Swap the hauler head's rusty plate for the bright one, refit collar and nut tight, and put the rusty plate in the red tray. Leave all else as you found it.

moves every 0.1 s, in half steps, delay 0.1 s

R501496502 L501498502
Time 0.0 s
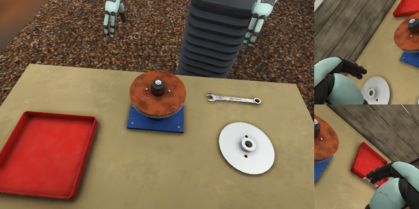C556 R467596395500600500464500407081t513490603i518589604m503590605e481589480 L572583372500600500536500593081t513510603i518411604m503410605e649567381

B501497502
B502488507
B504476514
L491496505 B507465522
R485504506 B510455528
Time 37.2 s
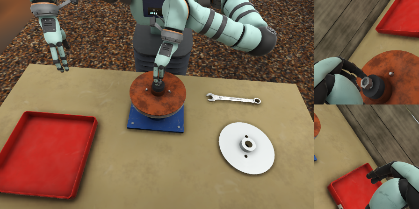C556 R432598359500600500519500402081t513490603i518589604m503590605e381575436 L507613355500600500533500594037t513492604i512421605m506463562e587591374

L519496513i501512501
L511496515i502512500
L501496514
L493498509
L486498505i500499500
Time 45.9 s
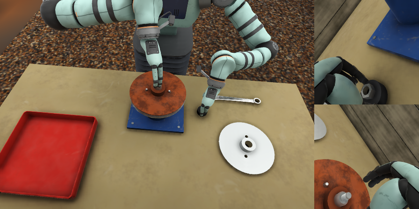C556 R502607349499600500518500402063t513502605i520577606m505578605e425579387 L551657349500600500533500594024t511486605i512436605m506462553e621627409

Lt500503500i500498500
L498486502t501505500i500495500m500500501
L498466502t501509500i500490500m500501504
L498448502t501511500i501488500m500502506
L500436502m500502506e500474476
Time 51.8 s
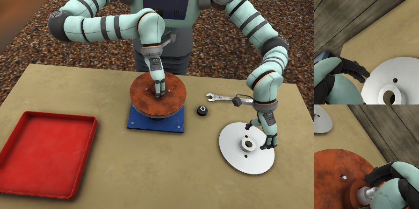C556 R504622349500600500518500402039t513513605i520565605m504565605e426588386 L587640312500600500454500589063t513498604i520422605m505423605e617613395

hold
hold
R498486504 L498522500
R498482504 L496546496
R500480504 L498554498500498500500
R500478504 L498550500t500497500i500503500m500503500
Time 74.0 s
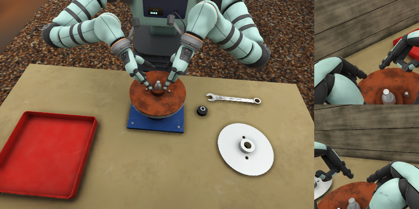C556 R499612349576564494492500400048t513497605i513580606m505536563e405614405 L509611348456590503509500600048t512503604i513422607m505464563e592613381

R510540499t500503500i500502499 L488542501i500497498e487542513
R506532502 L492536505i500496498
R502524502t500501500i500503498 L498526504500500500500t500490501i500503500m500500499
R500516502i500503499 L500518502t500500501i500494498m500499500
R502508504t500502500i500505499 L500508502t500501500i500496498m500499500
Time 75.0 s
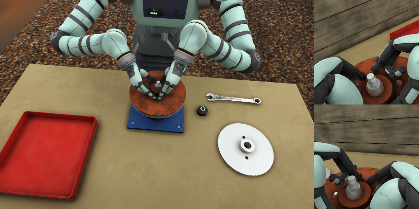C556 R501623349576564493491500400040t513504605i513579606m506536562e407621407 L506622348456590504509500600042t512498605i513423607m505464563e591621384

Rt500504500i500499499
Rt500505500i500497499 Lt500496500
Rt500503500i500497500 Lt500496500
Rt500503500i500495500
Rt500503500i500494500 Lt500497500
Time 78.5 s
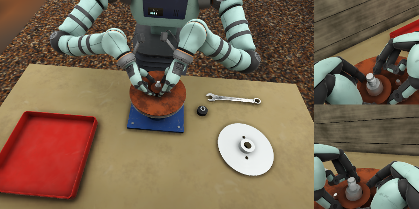C556 R500622349576564493491501400022t510515604i512562605m505538553e407620406 L506622348457590504508500600023t510484604i512435607m505463553e590620383

R504486502 L498484500
R504486502 L498484500
L498484500
R504488502 L498484500
R504486502 L498484500
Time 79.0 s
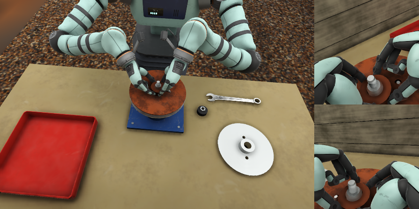C556 R500621349576564493491501400022t510515604i512562605m505538553e407619406 L506621349457590504508500600023t510484604i512435607m505463553e590620383

hold
hold
Rt508537486
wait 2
R506490502 L498488500
R506488504 L498484500t508465486i503527493
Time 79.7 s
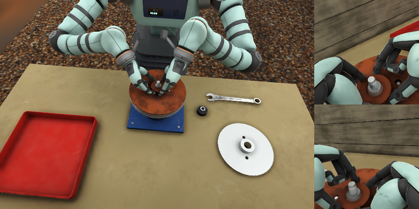C556 R500620349576564493491501400022t510515604i512562605m505538553e407619406 L506620349457590504508500600023t509484604i512435607m505463553e590619383

R504486504 L498482502
R506484504 L498480502
R506482504 L498476502
R506478504 L498474502
R506474504 L500472502
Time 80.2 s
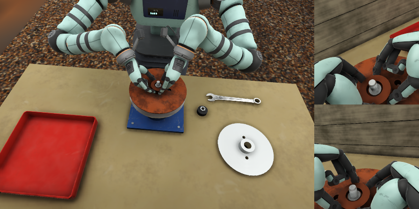C556 R500618349576564493490501400022t510515604i512562605m505538553e407617405 L506618349457590504508500600022t509484604i511434607m505463553e590617382

R506472504 L500470502
R504472504t509538485i507465485 L498468500
R504470504 L498468500
R506468504 L498466502
R506468504 L498466502
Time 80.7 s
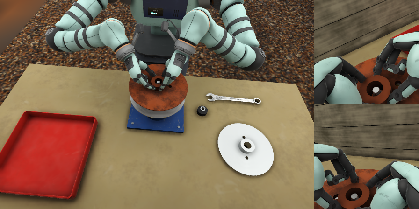C556 R500613349576565493490501400022t511515604i512562605m505538553e406614404 L506613349457590504508500600022t509483604i511434607m505463553e590614380

R504468506 L496466502
R505468508 L496466504
R507468508 L498466506e490486495
R507470508 L498468506
R507472508 L498470504
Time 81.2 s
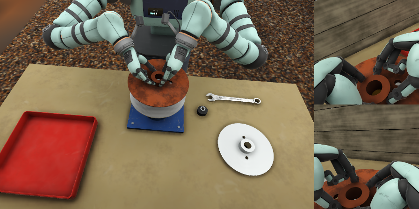C556 R500606348576564493490500400021t512516604i512562605m505538553e406609402 L506606348457590504508500600021t509482603i511433607m505463553e589608378

R506478506 L498474502
R506482506 L498478502
R506484506t507536486 L498482504
R507484508 L498484504
Lt510467487i505529493
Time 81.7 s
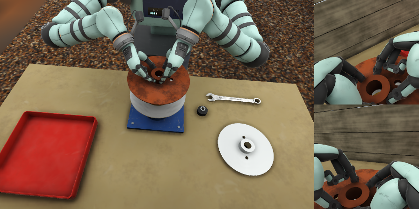C556 R500604348576564493490500400021t512516604i512562605m505538553e406607401 L506604348457590504509500600021t509482603i511433607m505463553e589605377

hold
L498488504
hold
hold
R497492510 L487490509
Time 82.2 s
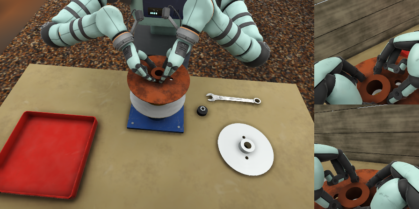C556 R500604348576564493490500400021t512516604i512562605m505538553e406607401 L506603348457590504508500600021t509482604i512433607m505463553e589605377

R485492515 L475490514
R472492522500496498500 L463488519498500500500
R460492525 L452490524498498500500
R448494530498496498500 L438490529
R436494535498496498500 L426490534498498500500e431488487
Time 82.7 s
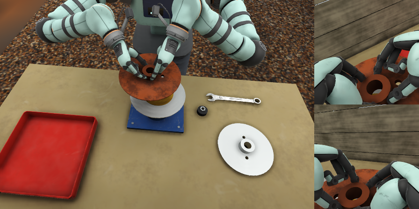C556 R490604352577564494492500400021t512516604i512562605m505538553e397606409 L496604352457590503507500600022t509482604i512433607m505463553e581602375

R427494540500494498500 L419490538498496500500e421486490
R423496542 L413492541
R421494544498496498500e449484592 L411492543498498502500
R421494544498494498500e457482595 L411492543498496502500
R421496542e463478597 L413490541
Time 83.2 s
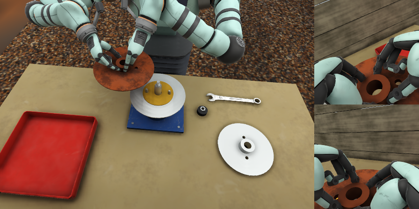C556 R469604361577563495494499400021t512516604i511563605m505538553e384602429 L475604361458591501505501600022t509482604i512433607m505463553e564598373

R421498542500494500500e473484594 L413492541500496500500e417466514
R425508542500494500500t506535486i507463484e484506585 L415504540e423460518
R429518539500494498500e496532577 L419514538498496502500
R438538535500494498500e505556564 L428534533
R448556530 L440552528498496502500
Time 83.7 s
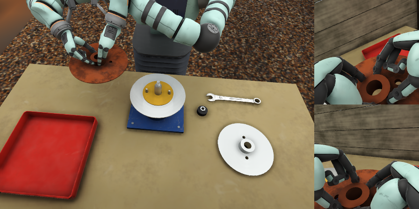C556 R445610371578563499499499400021t511516604i512563605m505538553e378606458 L451610372459591499501501600022t509482604i512433607m505463553e539592379

R466572523500494500500 L455568521498496502500
R477578518498494500500 L469574516498496502500
R485580517498494498500 L477576514e479510514
R489578515 L479574514498498500500e480478507
R495570512 L487564509t511467486e482472505
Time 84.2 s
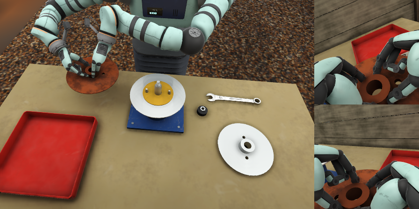C556 R436633375578562501502498400021t511516604i512563605m505538553e384622468 L441633376459591497497502600022t509482604i512433607m505463553e532596383

R503558510 L492552507e484476505
R507544508 L498538502e486478505
R508532505 L500526502e488484505
R510514505 L500510500t505467487e490490505
R510500505
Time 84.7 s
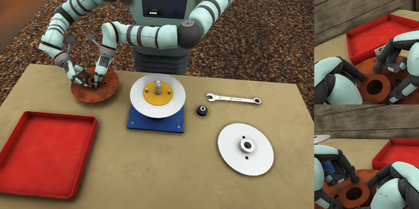C556 R435645376578562501502499400021t511516604i512563605m505538553e388629471 L441645376459591497497502600022t510482604i512433607m505463553e529592384

hold
hold
R508506505500498498500 L500502500498500500500
R508520503500498496500 L498516500498500498500
R508530503 L498526500t509468487
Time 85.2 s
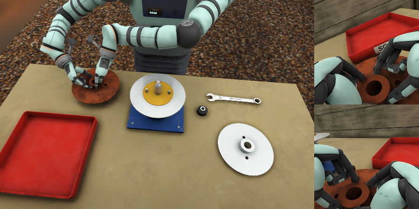C556 R435647376579562501502498400021t512517604i512563605m505538553e389630471 L441647376460592497497502600021t507482603i511433607m505463553e529592384

R508532505500498496500 L500528502500500498500
R508526505 L500520502
R508514505500498498500t505527491i505471490 L500510500t507475492i503522496
Rt502510498i502490498 Lt502491499i501508500
Rt500499500i500501500 Lt500501500i500499500
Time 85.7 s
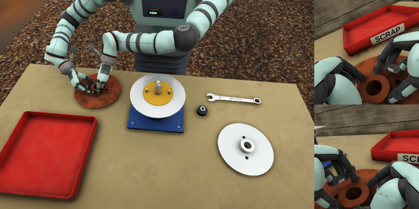C556 R435655376580560501502498400021t512517604i511564605m505538553e392635472 L440655376461592497496502600022t508482603i511433607m505463553e528597386

Rt500498500 L498492500t500501500i500499500
R506490502t500497500i501500500 L500488500t500501500i500498500
R500464500502500506500t500497500i501500500e485484489 L510466499502502506500t501501500i501498500
R494436498503500512500t501494500i501503500m500500502e467458484 L518440499503502512500t502503500i501496499m500500501
R486412499t501490500i500510500m500499505e461442485 L526416498t504508500i501495498m500501505e532452474
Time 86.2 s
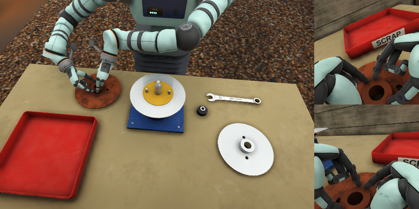C556 R434648376577563502503500400027t511512604i512566605m505538553e389630470 L442648376457590498497501600027t507486604i512429607m505463553e531594383

R480396499t501487500i500514500m500498506e463438487 L526398500t504512500i501493498m500501506e527438480
R490392499500500500500t501491500i501510500m500499506e469438482 L520392501502500500500t504512501i501493499m500501506e521436486
R504394498i501503500m500500505e472438476 L518394497i501496500m500500505
R521396490500502502500e474434468 L527396488500502502500
R539402481500506504500m500501502 L541404479498506506500t501501500
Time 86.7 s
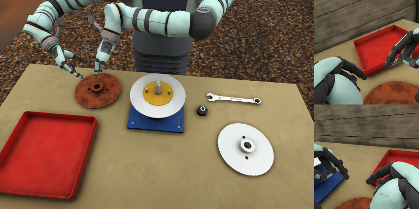C556 R432623375576565502502500400044t512501604i513578605m505536560e381616467 L447623375456590499497500600044t512499604i513422605m505464560e537580380

R558416470501508508500m500500501 L558418468501508508500m500500501
R573432462499508510500m500500501 L571434459501508510500
R583450458499510510500e500420418 L583454452501510512500
R587466455499512510500e511452405 L586470448501512512500
R589480455499512510500e522490392 L590484445501512510500
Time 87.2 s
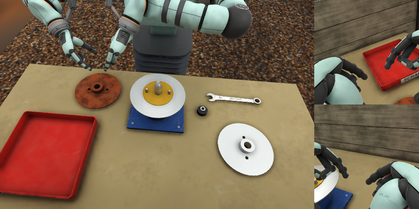C556 R452605363570572496493501400044t513501604i513578605m505536562e378590445 L467605362447585504507500600044t513499604i513422605m505464562e565576373

R591490453501512510500e537520375 L590492445501512510500
R595494451501512512500 L590496445501512512500
R599494451499512512500 L592496445501512512500
R599490453499512512500 L594494445501512510500
R599492453501512512500 L592496447503512510500
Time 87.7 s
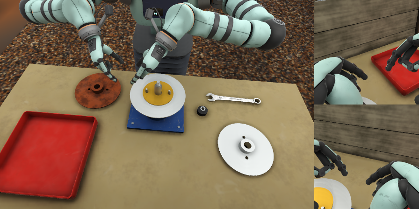C556 R477604349561579489482501402044t513501604i513578605m505536562e392593412 L491604346440579511518500598044t513499604i513422605m505464562e595586376

R597494453501512512500 L590496447503510512500
R597494453501512512500 L592496445503510512500
R597496453503510512500 L590496443503512510500
R597496453503510512500 L590496443503512510500
R595496453503512512500 L588496445503512510500
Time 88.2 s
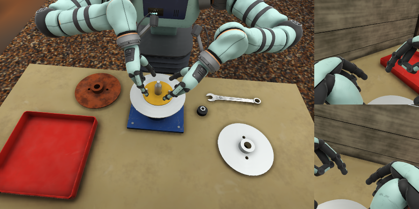C556 R502603335551585486471501404044t513501604i513578605m505536562e419588389 L516603331433572520529499596044t513499604i513422605m505464562e612591385

R595496453503512510500 L588496445503512510500
R595496453503512510500 L588496445503512510500
R593496455503512512500 L584496448503512512500
R583498460503510512500 L575496454503510510500
R568498469503506510500 L559498464503508508500
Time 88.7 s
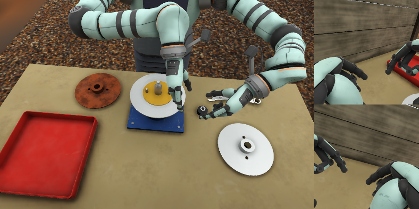C556 R524602322541590484461501408044t513501604i513578605m505536562e445582381 L538603317429564530538500592044t513499604i513422605m505464562e614596387

R539498485500504506500 L531496482500506506500
L506496498500502502500
hold
hold
hold
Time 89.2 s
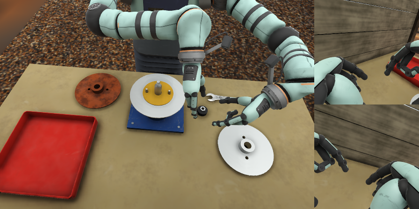C556 R531602319537591483458500409044t513501604i513578605m505536562e459579381 L544603313428561533541500591044t513499604i513422605m505464562e612597386

hold
hold
hold
hold
hold
B499505498
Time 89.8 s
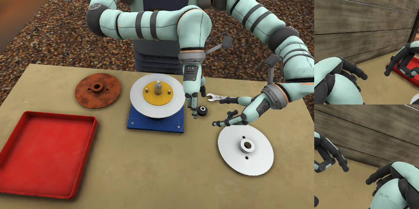C556 R531602319537591484459500409044t513501604i513578605m505536562e459580381 L545603313428561533541500591044t513499604i513422605m505464562e612597386

B498515494
B497526489
B496535486
B495544483
B494551479
